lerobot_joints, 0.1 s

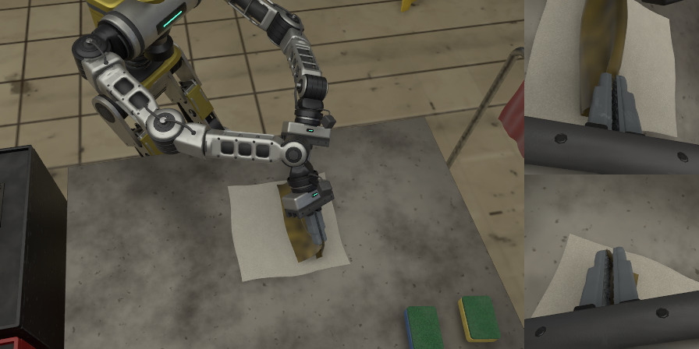R joints 87 16 -79 42 -139 71 41, 735 -262 964, 61 -37 -70, -27 -93 26, 6. L joints 74 1 -59 58 -105 56 1, 607 -138 963, 33 -72 -62, -76 -59 28, 3. Torso joints 347. Camera 886 -750 1986, -29 46 -84, 83 56 2
{"right_j1.pos": 87.2, "right_j2.pos": 16.4, "right_j3.pos": -79.0, "right_j4.pos": 42.2, "right_j5.pos": -138.5, "right_j6.pos": 70.8, "right_j7.pos": 40.7, "right_grip.pos": 5, "left_j1.pos": 73.5, "left_j2.pos": 0.6, "left_j3.pos": -59.0, "left_j4.pos": 57.6, "left_j5.pos": -105.0, "left_j6.pos": 55.6, "left_j7.pos": 0.8, "left_grip.pos": 3, "t1.pos": 347.1}

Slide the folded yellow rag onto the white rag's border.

{"right_j1.pos": 85.3, "right_j2.pos": 15.0, "right_j3.pos": -78.4, "right_j4.pos": 40.3, "right_j5.pos": -140.0, "right_j6.pos": 64.3, "right_j7.pos": 44.3, "right_grip.pos": 4, "left_j1.pos": 73.8, "left_j2.pos": 1.4, "left_j3.pos": -60.7, "left_j4.pos": 56.3, "left_j5.pos": -107.2, "left_j6.pos": 54.5, "left_j7.pos": -1.5, "left_grip.pos": 5, "t1.pos": 347.1}
